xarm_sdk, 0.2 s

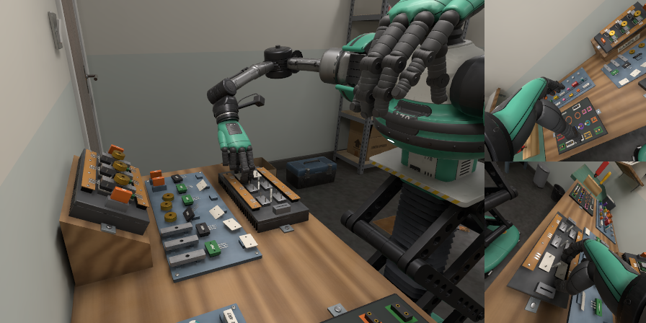R 449 -192 48, 0 1 -100, 5 100 1, 47, tips 15 16 125, 24 78 126, 7 77 125, -10 41 65, -22 40 59. L 432 242 319, 0 0 -100, -100 0 0, 96, tips 15 12 123, 21 -106 124, 4 -106 125, -13 -107 122, -28 -104 102. Base. Camera 736 500 387, -36 -85 -38, -92 39 0
right.set_servo_cartesian([448.9, -191.5, 47.6, 179.5, 0.0, 177.3])
right.set_gripper_position(415)
right.move_thumb(14.9, 15.7, 124.8)
right.move_index(24.2, 77.6, 125.6)
right.move_middle(6.8, 77.5, 125.3)
right.move_ring(-10.1, 41.2, 64.8)
right.move_little(-21.8, 40.0, 58.7)
left.set_servo_cartesian([431.6, 242.5, 318.9, 179.9, 0.0, -90.0])
left.set_gripper_position(850)
left.move_thumb(15.1, 12.0, 123.1)
left.move_index(21.1, -105.7, 124.2)
left.move_middle(4.0, -106.2, 125.3)
left.move_ring(-12.5, -106.9, 121.6)
left.move_little(-28.1, -104.4, 102.2)
base.move(0.0, 0.0, 0.0)

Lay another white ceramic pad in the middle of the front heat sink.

right.set_servo_cartesian([454.7, -181.9, 69.4, 179.5, 0.0, 178.1])
right.set_gripper_position(418)
right.move_thumb(15.0, 15.8, 124.8)
right.move_index(24.2, 77.7, 125.6)
right.move_middle(6.8, 77.5, 125.2)
right.move_ring(-10.1, 40.2, 65.5)
right.move_little(-21.8, 39.5, 59.1)
left.set_servo_cartesian([431.5, 242.5, 319.0, 180.0, 0.0, -90.0])
